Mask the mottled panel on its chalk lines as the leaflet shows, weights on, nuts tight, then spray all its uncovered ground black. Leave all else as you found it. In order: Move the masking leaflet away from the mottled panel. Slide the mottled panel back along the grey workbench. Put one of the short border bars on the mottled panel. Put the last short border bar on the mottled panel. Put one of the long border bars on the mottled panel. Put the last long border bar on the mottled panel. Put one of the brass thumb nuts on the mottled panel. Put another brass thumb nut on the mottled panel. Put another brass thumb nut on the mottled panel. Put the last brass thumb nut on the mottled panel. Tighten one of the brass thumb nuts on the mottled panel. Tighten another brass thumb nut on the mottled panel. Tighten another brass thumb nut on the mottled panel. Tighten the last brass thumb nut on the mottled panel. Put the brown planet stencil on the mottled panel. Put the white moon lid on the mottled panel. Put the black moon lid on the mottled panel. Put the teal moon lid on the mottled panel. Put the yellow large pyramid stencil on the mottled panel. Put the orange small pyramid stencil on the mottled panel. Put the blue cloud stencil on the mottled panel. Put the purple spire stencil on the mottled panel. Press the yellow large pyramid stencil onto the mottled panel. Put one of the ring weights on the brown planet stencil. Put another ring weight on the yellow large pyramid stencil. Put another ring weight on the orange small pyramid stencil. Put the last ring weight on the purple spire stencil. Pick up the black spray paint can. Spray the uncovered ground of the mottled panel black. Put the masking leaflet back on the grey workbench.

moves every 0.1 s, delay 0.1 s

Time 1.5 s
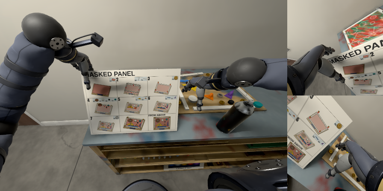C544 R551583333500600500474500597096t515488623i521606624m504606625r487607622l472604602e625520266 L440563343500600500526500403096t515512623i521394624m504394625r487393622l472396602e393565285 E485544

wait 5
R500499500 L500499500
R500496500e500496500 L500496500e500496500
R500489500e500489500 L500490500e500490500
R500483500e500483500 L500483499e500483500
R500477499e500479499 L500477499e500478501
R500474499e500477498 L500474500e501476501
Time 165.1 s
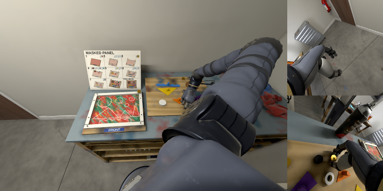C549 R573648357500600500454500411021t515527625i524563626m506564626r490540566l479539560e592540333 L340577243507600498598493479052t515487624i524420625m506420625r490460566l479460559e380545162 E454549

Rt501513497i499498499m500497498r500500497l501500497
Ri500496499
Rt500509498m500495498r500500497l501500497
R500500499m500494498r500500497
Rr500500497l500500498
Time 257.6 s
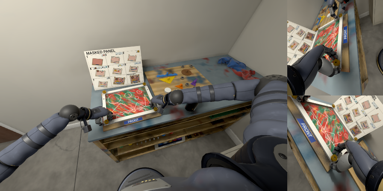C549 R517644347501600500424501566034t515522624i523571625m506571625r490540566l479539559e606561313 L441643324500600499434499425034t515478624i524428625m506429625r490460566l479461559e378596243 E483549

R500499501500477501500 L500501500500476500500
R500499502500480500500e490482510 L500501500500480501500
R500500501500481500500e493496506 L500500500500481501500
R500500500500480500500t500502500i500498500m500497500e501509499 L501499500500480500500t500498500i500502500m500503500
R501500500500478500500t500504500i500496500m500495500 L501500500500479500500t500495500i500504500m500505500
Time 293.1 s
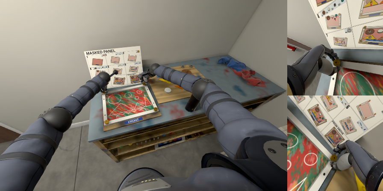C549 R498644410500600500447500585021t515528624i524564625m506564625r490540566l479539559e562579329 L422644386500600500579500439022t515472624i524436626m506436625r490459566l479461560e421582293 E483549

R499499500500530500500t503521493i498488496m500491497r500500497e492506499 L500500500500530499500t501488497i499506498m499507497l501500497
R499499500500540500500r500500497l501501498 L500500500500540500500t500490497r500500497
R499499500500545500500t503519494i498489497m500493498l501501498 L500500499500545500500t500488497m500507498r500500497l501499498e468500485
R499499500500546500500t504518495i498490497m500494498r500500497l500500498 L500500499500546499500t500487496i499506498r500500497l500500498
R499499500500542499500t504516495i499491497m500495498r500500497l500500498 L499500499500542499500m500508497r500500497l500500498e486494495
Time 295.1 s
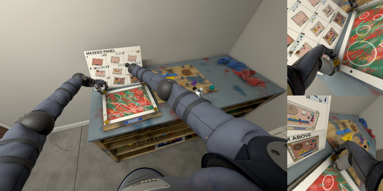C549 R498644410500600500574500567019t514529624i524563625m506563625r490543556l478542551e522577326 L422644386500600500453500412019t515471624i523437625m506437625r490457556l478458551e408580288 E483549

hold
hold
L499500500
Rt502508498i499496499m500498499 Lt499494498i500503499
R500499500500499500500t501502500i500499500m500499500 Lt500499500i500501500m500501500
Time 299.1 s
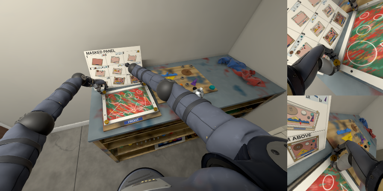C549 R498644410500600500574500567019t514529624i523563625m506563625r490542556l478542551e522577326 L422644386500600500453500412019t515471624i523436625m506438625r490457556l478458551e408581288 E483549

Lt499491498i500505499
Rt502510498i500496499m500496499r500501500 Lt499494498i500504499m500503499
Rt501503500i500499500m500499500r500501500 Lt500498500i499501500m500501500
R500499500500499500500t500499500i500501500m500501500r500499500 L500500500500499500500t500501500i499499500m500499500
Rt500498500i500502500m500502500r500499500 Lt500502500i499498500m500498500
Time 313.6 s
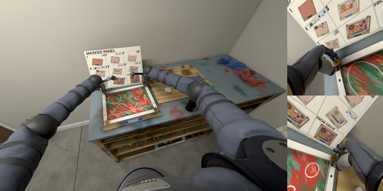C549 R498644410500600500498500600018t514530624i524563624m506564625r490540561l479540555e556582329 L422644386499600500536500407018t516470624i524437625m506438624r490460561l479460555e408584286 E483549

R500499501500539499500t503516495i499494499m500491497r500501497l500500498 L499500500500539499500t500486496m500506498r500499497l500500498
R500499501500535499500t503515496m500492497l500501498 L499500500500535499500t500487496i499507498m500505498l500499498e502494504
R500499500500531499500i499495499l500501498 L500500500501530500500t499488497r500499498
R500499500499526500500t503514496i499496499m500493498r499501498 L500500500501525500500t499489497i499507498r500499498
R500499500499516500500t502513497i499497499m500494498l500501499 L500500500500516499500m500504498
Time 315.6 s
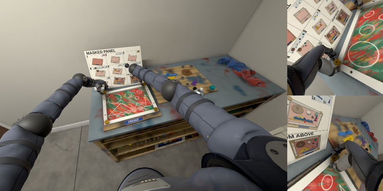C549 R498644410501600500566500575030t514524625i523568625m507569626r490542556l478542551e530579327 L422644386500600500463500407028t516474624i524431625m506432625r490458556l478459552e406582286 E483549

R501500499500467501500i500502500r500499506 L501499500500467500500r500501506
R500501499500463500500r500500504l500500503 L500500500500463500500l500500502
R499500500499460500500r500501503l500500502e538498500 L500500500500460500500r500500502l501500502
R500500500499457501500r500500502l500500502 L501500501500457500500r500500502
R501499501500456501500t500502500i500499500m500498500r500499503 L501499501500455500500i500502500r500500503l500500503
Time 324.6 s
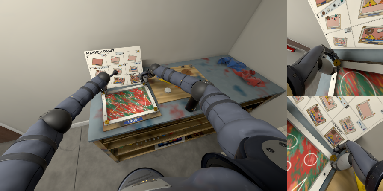C549 R498644410500600500450500587020t515529624i524564626m506565625r490540565l479539559e561581329 L421644386500600500577500436021t515472625i524436626m506436625r490460566l479461559e420583292 E483549

R500500500500538500500t502513496i499492498m500494498r500500497l501500498 L500500499500538500500t501488496i499507498r500500497l501500497
R499500500500543500500l500500498 L500500500500544500500i499508498r500500497e469499485
R500499500500545500500t503514496i498491498m500493498r500500497l500500498 L500500500499545499500t500489497r500500497l501499498
R500499500500543499500t503515496i498491497r500500497l500500498 L500500499499542499500t499490497i499507498m500506498r500500497l500500498e483489496
R500500500500537499500t503516495i498490497l500501498 L500499499500537499500t499489497r500500497l500500498e490486502
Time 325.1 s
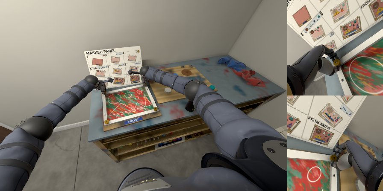C549 R498644410499600500517500599018t514530624i525563626m506564624r490540560l479539555e552581329 L422644386499600499517499401019t516471624i524437625m506437625r490460561l479461556e405584285 E483549

R500500500500533500500t503514496i498492497m500494498r500501498l500501498 L500499499501533500500l500500498
R501499500499529500500t503513496i498493498m500495498l500501498 L500499500501529500500r500499497l500499498
R501499500499525500500t503512497m500496499r499501498 L500499500500525499500
R501500500500517499500t503512497i499494498r499501499l500501499 L500499500500517499500t500490498l500499498
Rl500501499 Lr499499499
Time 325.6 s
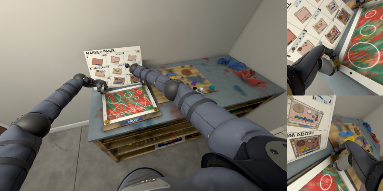C549 R498644410499600499570501572018t514529624i524563625m506563624r490541557l479541552e528578327 L422644386500600500459500409019t516471624i524437625m507437625r490459557l479460552e407581287 E483549

Rt503512497m500497499r500502499 Lt499490498l500499499
R501500499500500500500t503511497 Lt499491498i499506499m499505499r500499499
Lt499492498i499505499m499504499r500498499
Lt499493498i499504499
Lt499495499m500503499r500499501l500500501
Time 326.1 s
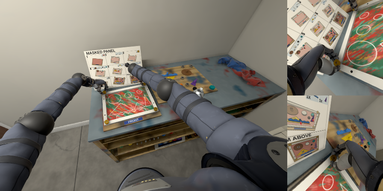C549 R498644410500600500574500567019t515529624i524563625m506563625r490543556l478542551e523577326 L422644386500600500453500412019t515471624i524437626m506438626r490458556l478459551e408580288 E483549

R500499500 Lt499496499i499503499m501502499r500501502
Rt501506498i499497499m500498499 Lt499498499i499502499m500501499r500501501
Rt500501500i500499500m500499500 L500500499500499500500t500499500i500501500m500501500r500500499l500500499
Rt500499500i500501500m500501500 Lt500501500i500499500m499499500
Rt500498500i500503500m500503500 L500499499500500500500t500502500i500497500m500497500
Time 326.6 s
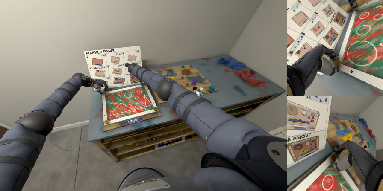C549 R498644410500600500574500567020t515529624i524563625m506563625r490543556l478542551e522576326 L422644386500600500454500411021t515472624i524436626m506437625r490458557l478459552e408581288 E483549

R500500500500496500500t500497500i500504500m500504500 L500500500500497500500t500504500i500496500m500496500
R500500500500487500500t500495500i500507500m500506500r500499502l500499501 L500500500500487500500t500506500i500492500m500492500r500500502l501500501
R501501500500478500500r500497503l500499504e547509509 L501500499499478500500t500504500i500494500m500494500r500503503l501501504
R501500499500471501500i499503500m500503500r500498506l500499503 L502500499499472500500i499497500r500502506l500501503e490504491
R500500499500468501500r500499504l501499505 L502499500500469500500r500501504l500502505
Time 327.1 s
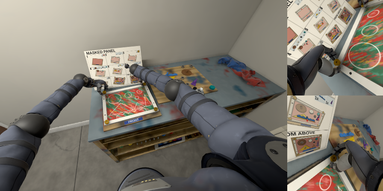C549 R498644410501600500561500580032t515523624i525570625m506570625r490542558l478541552e534579328 L422644385500600500471500404034t515478625i524429626m506429626r490458558l478459552e404581286 E483549

R500500499500465500500m500501500r500500503l500500503 L500500500500465500500r500500503l500500503
R499500500500461500500r500500502l500500503 L499499501501460500500r500500502l500500503
R500500500499458501500r500500502l500500502 L500499501501457500500r500500502l501500502
R501500500499456501500r500500502 L501499500500455500500m501500500r500500502
R501499501500459501500t500505500i500495500m500496500r500500503l501499502e521492500 L501500500500459500500t500494500i500506500m501506500r500500503l501501502
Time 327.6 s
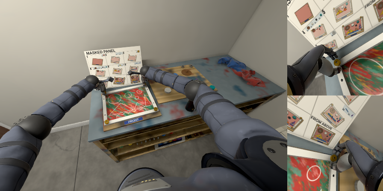C549 R498644409501600499495501600034t515522624i524571625m506571625r490540563l478540558e556581329 L422644386500600500538500408035t515478625i523428626m506428626r490460563l478460558e407583286 E483549

R500498501501467501500 L501500500500467501500
R500498501501478501500i500495500m500496500 L500500500499478501500i500507500m500506500
R499500500500489501500t500504500i500495500m500496500 L500500500499489500500t500495500i500505500m500504500
Rt500504500m500496500 L499500499t500494499i500504499m500504499
R500500500500501500500t500501500i500499500m501500500 L499500499500500500500t501486496i499506498m499507497r500500497l500500498
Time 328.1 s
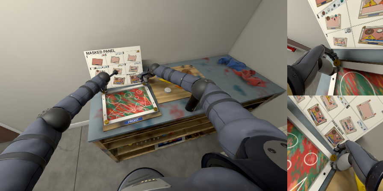C549 R498644410501600500446500584024t515527624i524566626m506566625r490540566l479539560e562579329 L422643386500600500579500439022t515473625i523436626m507435626r490460566l479461560e421581293 E483549

R500500500500506500500t501509497i499495498m500497498r500500498l500500498 L500500499500506500500t501485495i499506497l501500497
R500500499500514500500t502517494i499491497m500494497r500500497 L499500499500514500500t501486496i499507498m499508497r500500497
R499500499500525500500t502515495i499492497l501500497 L499500499500525500500t500488496r500500497l501499497
R499499500500536500500m500496499r500500497e486507499 L499499500500536500500t500486496i499508498r500500497e466501485
R499499500500543500500t503514496i498491497m500495498r500500497l501501497 L499500500500543500500t499486496r500500497l500500498
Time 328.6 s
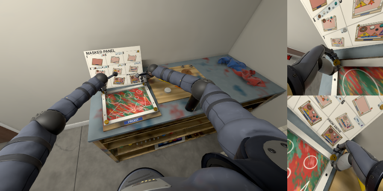C549 R498644409500600500465500594018t514531623i524564625m506563624r490540563l479539558e561580329 L421644386500600500565500424018t517470624i523437625m506437625r490460562l479461556e414583289 E483549

R499499500500545500500t503517495i498490497m499494498 L499500499500545500500t499487496i499507498r500500497l500500498
R499499501500543500500t504521493i498488497m499492497r500500497l500500498 L499500499500543499500t498488497i499506499m500506498l500500498e482496493
R500499500500538499500i498488496l500500498 L499500499500539499500r500499497l500499498
R500499500500535499500i498488496m500492497r500501497l500500498 L499499500500535500500t498490497l500499498
R500499501500531499500t505520494i498488497m500493498l500501498 L499500500501531500500t498491498i499505498m500505498e506496507
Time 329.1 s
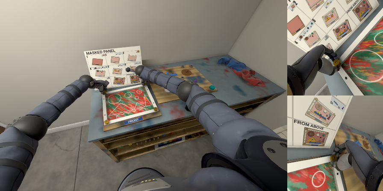C549 R498644410500600500541500591017t513531623i524564625m506562624r490540559l479540554e544582329 L422644386500600500492500400018t516470624i524437626m506436625r491460558l479460553e403582285 E483549

R500499501500527500500t504517495i498491498m500495499r500501498l500501498 L499500500501527499500t497493498r499499499l500499499
R500499500500519500500t505518494i498491497r499501498 L499499500500519500500i500503499m501504499
R500499500t505516495i499492497m500496498l500501499 L499499500500509500500t497494498i500504499r499498500
R500499500500502499500t504511497i499494498m500498499r499501499 Lt497493498m500505498
Rt504509498i499495499m500499500r500502499
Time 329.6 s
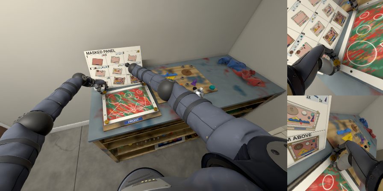C549 R498644410500600500574501567018t514530624i524563625m506562624r490542556l478541551e523577326 L422644386500600500453500412019t516471624i524437625m507436626r490458556l478459551e408580288 E483549

R500499500t503510498
Rt503508498m500499500
Rt502506499i500496499 Lt499495499i499503499m500503499
R500500500500499500500t501501500i500499500m500500499r500499500 Lt500499500i500501500m500501500
Rt500499500i500501500m500501500 L499500500500499500500t500501500i500499500m500499500
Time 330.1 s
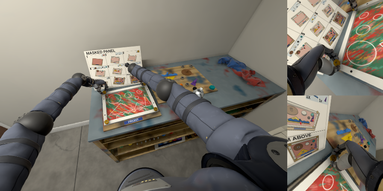C549 R498644410500600500574500567019t514529624i524564626m506563625r490543556l478542551e522577326 L422644386500600500453500412019t515471624i524437625m506436626r490457557l478459551e407580288 E483549

Rt500498500i500503500m500503500 Lt500502500i500497500m500498500
R500500500500498500500t500497499i500504499m500504500 L500500500500498500500t499504500i500496500m500496500
R500500500500489500500t500495500i500506500m500506501r500500501l500500501 L500500500500490500500t499505500i500493500m500494500r500500501l500500501
R501500500500479500500t501496500m500505501r500499504l500499504 L501500500500480500500r500500503
R501500500500473501500r500499503l500499503e549508507 L502500499500472500500r500502506l500502505e489505491
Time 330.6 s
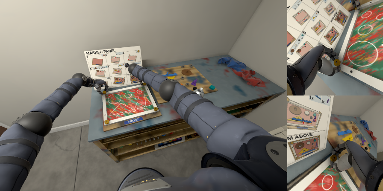C549 R498644410501600500569500573027t514525624i524568625m506567625r490542556l478542551e528579327 L422644386500600500460500408028t515475624i524432626m506431626r490457557l478459551e406580287 E483549

R501500499500469501500m501502500r500499506l501498505 L502499499500469500500r500501504l500501503
R500500499499465500500l500500503 L500500500500466500500t500501500r500500503l501503504e502505499
R499500499499462500500r500500504l500500503 L500499501500461500500r500500502l501501503
R500500500500459501500r500500502l500500502 L501500501500458500500r500500502l501501503
R501500501500456501500r500500502 L500500501500456500500r500500502
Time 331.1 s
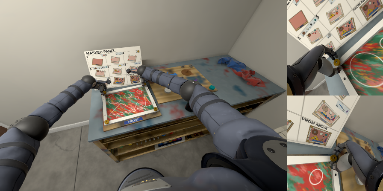C549 R498644409501600499515500599033t515523624i524571626m507571625r490541563l478540557e552582329 L422644386500600500520500402034t515477624i524429626m506428626r490458563l479462557e405583285 E483549

R501500500500457501500t500505500i500494500m500495500r500499502l501499502e522493501 L501500500500457500500t500495500i499506500m500506499r500501502l500500502
R500499500500466501500 L501499500500465501500
R500498501500477501500i500494500m500495500 L500500500500476501500t500495500i500506500m500506500r500501501
R499499501500487501500t500504500i500496500m500495500 L499500499500487500500t500496500i500504500m500504500
Lt500499500i500501500m500500499
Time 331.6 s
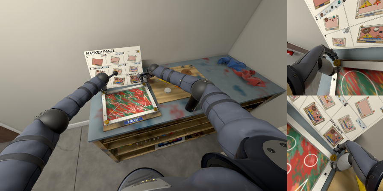C549 R498644409501600500450501586024t515527624i524566626m507566625r490540566l479539560e561580329 L421644386500600500577500436024t515474624i523434626m506434625r490459566l478462560e419582292 E483549

R499500499500500500500t501506499i499495499m499498499 Lt501491497i499504498m500503498r500500499l501499499
R500500499500504500500t502516495i498491497m499494497r500500498l500500498 L500500500499504500500t501484495i499507497m500506497r500500497l501500497
R500500500500512500500t502520493i498489496m499492496r500500497l501500497 L500500500499512500500t502480493i499509497m500508497l501500497
R500500500500523500500t502516495i499491497m500493497 L499499500500522500500t502477492i499511497m499509497r500500497l501500497
R500499500500535500500t502516495i499489497m500492497r500500497l501501497e489507499 L499499500501534500500t502476491i498512496m499510496r500500497l501499497e465502485
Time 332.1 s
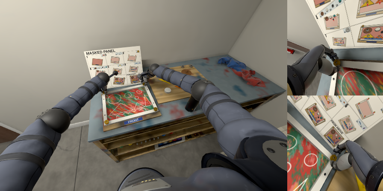C549 R498644409500600500453500588019t515530624i524563626m506564625r490540564l479539558e561580329 L421644386500600499574500433019t516471624i523437625m506437624r490459563l479461557e418583291 E483549

R499499500500542500500r500500497 L499500500500543500500t502475491i498513496m499511496
R500499500500544500500t502515496i498490497l500500498 L499500500500545500500t501477492i498511496m500509496r500500497l500500498
R500499500500543499500t502514496i498491497m500493498r500500497l500500498 L499500500500544499500t501479493i499511497m500508497l500500498e480495491
R500499500500540499500t502513496l500500498 L499500499500539499500t500480494i499509498m500507498r500499497l500500498
R500499500500536499500t502512497i499492498m500495498r500501497l500501498 L499500500500535500500t500482495m500506498l500499498
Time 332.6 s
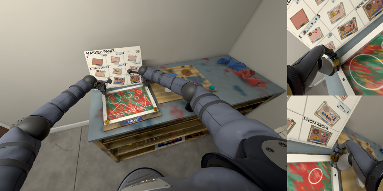C549 R498644410500600499525501597019t514529624i524563626m506563625r490540560l479540554e549583329 L422644386500600499509499400018t516471624i523437625m506438624r490460559l479461554e404582285 E483549

R500499500500532500500t502511497i499493498l500501498 L500500500501532500500t500485496i498508498m500506498r500499498e505496505
R500499501500527500500i499494498m500496498 L500499500501528499500t499487496m500505498r500499498l500499499
R500499500500520499500t502510498m500496499r499501499l500501499 L500500500500521499500t499488497i499506498m500504499l500499499
R500499499500510499500t502509498i499496499m500497499l500501499 L500500500500511500500t499489497r499499499
Rt502508498m499498499r499502499 L500500500500503500500t499490497i500506498m500503499r499499499
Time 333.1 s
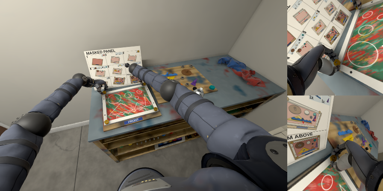C549 R498644410500600499573501569019t514528624i524562625m507563625r490541557l478541552e524578326 L422644386500600500456500410019t516471624i523437626m506437624r490458556l478459551e407580287 E483549

Ri499496499m499497499 Li499505498l500499500
Rt502507499r500501500l500500501
Rm500497499r500500501 Lt499492498i499504499m500502499
Rt502506499i499496499m500498499 Lt499493498i500504499
Rt501502500i500499500m500499500r500500499l500500499 Lt500497500i500502500m500501500
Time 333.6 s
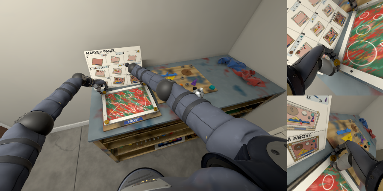C549 R498644410500600500574500567020t515528624i524563626m506564625r490542557l478542552e522577326 L422644386500600500453500412020t516471624i523437625m506437625r489457556l478458551e408580288 E483549

R501500500500499500500t500499500i500501500m500501500r500500499 L500499500500499500500t500501500i500499500m500499500
Rt500498500i500502500m500502500 Lt500502500i500498500m500498500
R500500500t500497500i500503500m500504500 L500500500t500503500i500497500m500497500
R500500500500492500500t500496499i500504500m500505500 L500500500500492500500t500504500i500496500m500496500
R499500500500482500500t500495500i500507500m500505500r500499502l501498502 L501500500500482500500i500495500m500495500r500501502l501502503
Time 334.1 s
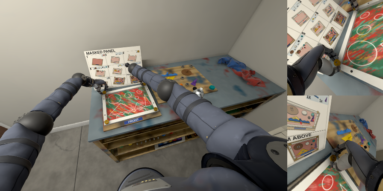C549 R498644410500600500574500568025t515526625i524565626m506566625r490542556l478542551e523577326 L421644386500600500454500411024t516474624i524434625m506435625r489457556l478458551e408580288 E483549

R502500500500475500500t500498500r500498506l501499503 L501501499500475500500m500496500r500502506l500501503e487505491
R501500499500470501500i499503499m500502500r500500505l501498506e548507505 L502500499500470500500t499501500r500501505l500501504e493508492
R501500499500467501500r500500503l501499504 L501500499500466500500i500499500m500498501l501502504
R500500499500463501500r500500502l500500502 L500499501500463500500r501502503l501502504
R500500500500459500500r500500502l500500502 L500500501500460500500r501502504l501501504
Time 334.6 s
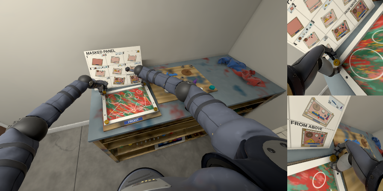C549 R498644410501600500534500594034t514522624i524571625m506571625r490541561l479539556e546582329 L422644385500600500501500400033t515477624i524429625m506429625r490459561l478460555e403583284 E483549

R500500500500456500500r500500502l501499502 L501499500500456500500l500500502
R500500500499456501500t501504500i500498501m500497500r500499504l501499503e525493500 L501500500500455500500t500496500i500503500m500504500r500499503l500500502
R500499501500463501500t501506500i500491501m500495500r500499503 L500500500500463501500t500495500i500505500m500506500
R500498502501473501500i500496500m500495500 L500499500500472501500t500495500i500505500
R500499500500485501500t500505500i500494500m500495500 L499499500500484500500t500496500i500505500m500505500
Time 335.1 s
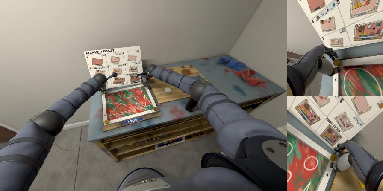C549 R498644409501600500459501591028t515526624i524569626m506569625r490540566l479539559e561581329 L421644386500600500569500428028t515474624i524432625m506432626r490460566l478461560e416583290 E483549

R499499500500494501500t500502499i500497499m500499499 L500500500500494500500t500498500i500501500m500502500
Rt500510497i499493498m500496498r500500498l500501498 Lt501489497i499504499m500505498r500500498l501499498
R500500499500502500500t501513496i499492498m500495498r500500497l501500497 L499500499499502500500t502480494i498508498m500508496r500500497
R500500500500510500500l501500497 L499500499499510500500t501487496i499505498m500506497l501500497
R500500500499519500500t501515496i499492498m500494498r500500497l501500497 L499500500500519500500m500505498r500500497l500500497
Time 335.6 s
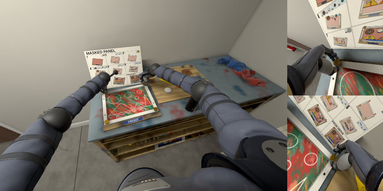C549 R498644410500600500447500585019t515530624i524564625m506565624r490540564l479539558e562581329 L422644386500600500579500438019t515470624i523436625m506437625r490460565l479460558e421582292 E483549

R500500500499530500500r500500497e492498502 L499500500500530500500t501487496i500506498r500500497e469503487
R500500500500539500500t502515496i498491498m500494498r500500497l500500498 L499500500500539500500t501484495i499507498m500506497l500500498
R500500500500544499500r500500497l500500498 L499500500500544500500t501480493i499509497m500508496r500500497l501499498
R500500500500545499500 L500500500500546499500m500508497l501499498e477495489
R500500500500542500500t502513496r500501497l500501498 L500500500500542499500t500479493i498511497m500509497r500500497l500499498
